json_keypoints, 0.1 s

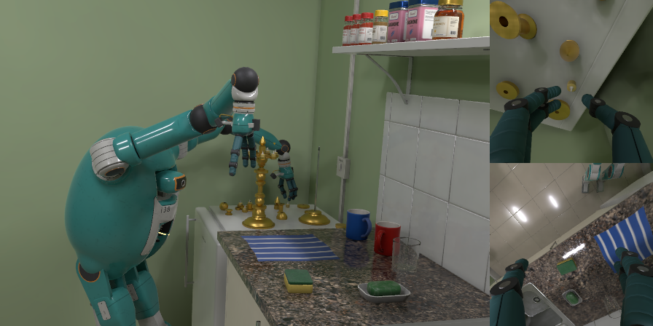R 510 -321 367, 0 0 -100, 0 100 0, 126, tips 0 -75 146, 12 74 147, -12 74 147. L 402 735 53, 14 11 -98, -76 64 -3, 31, tips 0 24 146, 12 -23 147, -12 -23 147. Base. Camera 982 -1772 633, -30 94 -17, 95 31 4
{"right": {"points": [509.9, -321.1, 487.2, 510.1, -394.1, 367.1, 510.0, -248.0, 367.2], "thumb": [0.0, -74.9, 145.6], "index": [11.5, 73.6, 146.7], "middle": [-11.5, 73.6, 146.7]}, "left": {"points": [385.0, 721.7, 171.5, 382.3, 751.3, 52.6, 420.9, 718.7, 54.3], "thumb": [0.0, 24.5, 145.9], "index": [11.5, -23.3, 146.7], "middle": [-11.5, -23.2, 146.7]}, "base": [0.0, 0.0, 0.000]}

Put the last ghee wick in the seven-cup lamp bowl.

{"right": {"points": [510.0, -321.1, 487.0, 510.1, -394.2, 367.0, 510.1, -248.1, 367.0]}, "left": {"points": [384.1, 721.3, 164.5, 381.3, 751.2, 45.6, 419.9, 718.5, 47.2], "thumb": [0.0, 24.6, 145.8], "index": [11.5, -22.8, 146.7], "middle": [-11.5, -22.9, 146.6]}}
